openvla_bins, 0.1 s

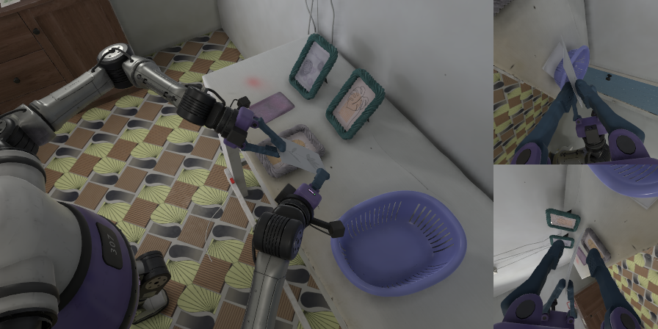R 148 43 753, 45 -37 81, -46 68 57, 40. L 74 -36 794, 88 44 19, 46 -68 -57, 1. Camera 865, -11 -57 -81

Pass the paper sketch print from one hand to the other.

127 139 115 128 128 128 102 133 133 134 134 125 125 0
